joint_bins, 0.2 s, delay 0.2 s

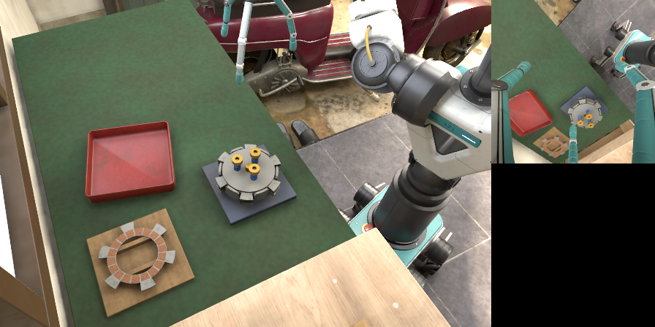R joints 58 137 -20 113 -46 99 92, 310 -421 232, 0 0 -100, 0 100 0, 175, tips 0 -94 200, 81 47 200, -81 47 200. Torso joints 131. Camera 814 87 787, -41 -42 -81, -73 68 2

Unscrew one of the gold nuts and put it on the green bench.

96 126 158 128 133 116 149 204 128 134 128 122 125 128 133 125 128 128
